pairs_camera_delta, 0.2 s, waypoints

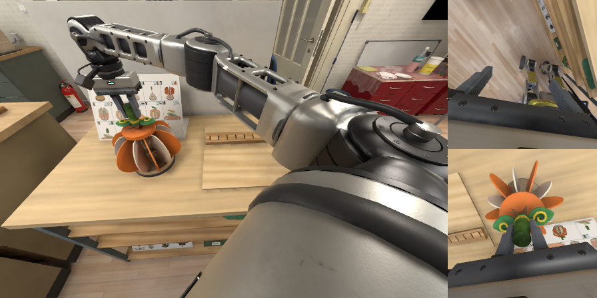R -302 -117 489, 0 70 71, -100 5 -5, 28. L -345 216 67, 0 71 71, 67 -53 52, 110. Base. Head -48 45. Camera 503, 0 -71 -71

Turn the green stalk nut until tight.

R: position x=+0 y=+1 z=-1 rotation rx=+0.0 ry=+19.8 rz=+19.8 grip=-28 | L: position x=+0 y=+0 z=+0 | base forward=+0 left=+0 turn_left=+0.0
